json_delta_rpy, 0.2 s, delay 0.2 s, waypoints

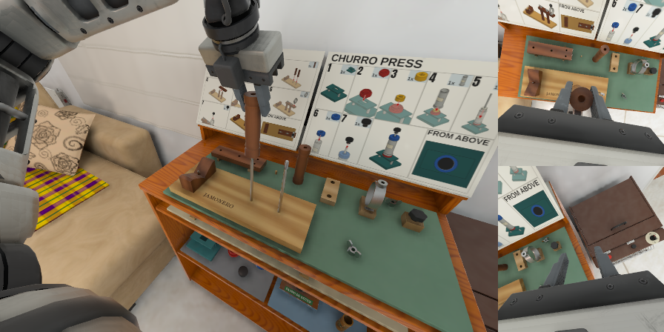R 434 -317 260, 51 -14 -85, -26 -97 0, 50. L 431 179 295, 44 -5 -90, -11 -99 0, 32. Base. Camera 117 38 424, 70 34 -62, 44 -90 0

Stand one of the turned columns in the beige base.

{"right": {"position": {"x": -0.3, "y": -0.5, "z": 0.0}, "rotation": {"roll": 0.0, "pitch": 0.0, "yaw": 0.1}}, "left": {"position": {"x": -1.1, "y": 0.0, "z": -54.9}, "rotation": {"roll": 0.1, "pitch": 0.0, "yaw": 0.2}, "grip": 0.20}, "base": {"forward": 0.1, "left": 0.0, "turn_left": -0.1}}
